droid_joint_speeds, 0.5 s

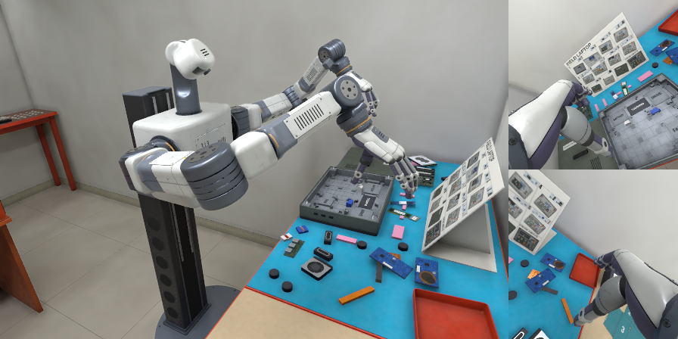R joints 105 22 -80 86 -111 89 -117, 623 -42 282, 0 0 -100, 100 0 0, 96, tips 15 -12 123, 21 106 124, 4 106 125, -13 107 122, -28 104 102. L joints 94 77 -52 110 85 -98 31, 467 391 330, 0 0 -100, -100 0 0, 92, tips 15 12 123, 19 -106 124, 4 -85 123, -13 -91 122, -28 -98 105. Torso joints 602. Base. Camera 702 -743 628, -46 79 -41, 87 48 -5

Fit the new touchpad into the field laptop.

[0.00, 0.00, 0.00, 0.00, 0.00, 0.00, 0.00, 0.00, 0.000, 0.000, 0.000, 0.000, 0.000, 0.000, 0.000, 0.000, 0.000, 0.000, 0.000, 0.000, 0.000, 0.000, 0.000, 0.00, 0.00, 0.00, 0.00, 0.00, 0.00, 0.00, 0.25, 0.000, 0.000, 0.000, -0.003, 0.000, 0.000, 0.005, 0.038, -0.069, 0.004, 0.050, -0.097, 0.009, 0.083, -0.098, 0.000, 0.000, 0.000, 0.000]
